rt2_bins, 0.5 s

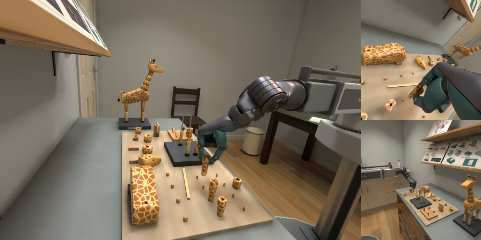R 666 268 109, 5 8 -100, 87 -49 0, 2, tips 15 31 122, 16 63 122, 7 33 76, -8 29 70, -17 31 62. Camera 732 745 354, 4 -96 -28, -99 -7 10

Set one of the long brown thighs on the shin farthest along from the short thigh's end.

0 151 71 191 128 126 128 255 128 128 128 128 128 128 128 128 128 128 128 128 128 128 128
